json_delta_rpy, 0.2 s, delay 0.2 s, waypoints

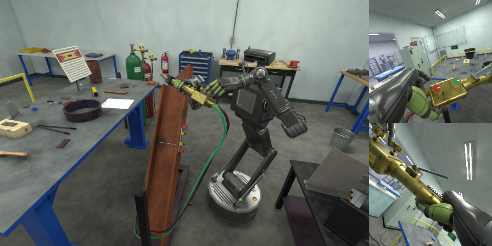R 618 -68 1301, 81 19 -55, 51 23 83, 0, tips 68 60 104, 20 33 82, 6 28 76, -8 25 73, -19 25 74. L 547 176 1371, 41 -46 -79, -89 -2 -45, 56, tips 15 1 125, 15 -95 125, 6 -43 74, -10 -40 66, -22 -39 60. Base. Camera 1084 846 1703, -43 -75 -50, -87 49 3

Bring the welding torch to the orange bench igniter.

{"right": {"position": {"x": -2.8, "y": -0.7, "z": 4.0}, "rotation": {"roll": 1.9, "pitch": 1.5, "yaw": 0.2}, "thumb": {"thumb_x": -5.7, "thumb_y": 20.0, "thumb_z": -11.5}, "index": {"index_x": -0.4, "index_y": -2.1, "index_z": -2.7}, "middle": {"middle_x": -0.1, "middle_y": 0.5, "middle_z": -5.2}, "ring": {"ring_x": -0.3, "ring_y": 0.3, "ring_z": -2.8}, "little": {"little_x": 1.6, "little_y": 0.0, "little_z": -5.1}}, "left": {"position": {"x": 11.0, "y": -14.0, "z": -25.2}, "rotation": {"roll": -0.1, "pitch": -0.6, "yaw": 0.0}, "thumb": {"thumb_x": 0.0, "thumb_y": 0.2, "thumb_z": 0.0}, "index": {"index_x": 0.0, "index_y": -0.2, "index_z": 0.0}, "middle": {"middle_x": 0.0, "middle_y": 0.0, "middle_z": -0.6}, "ring": {"ring_x": 0.0, "ring_y": -0.1, "ring_z": 0.1}, "little": {"little_x": 0.2, "little_y": 0.1, "little_z": 0.0}}, "base": {"forward": -0.1, "left": -0.1, "turn_left": 0.0}}
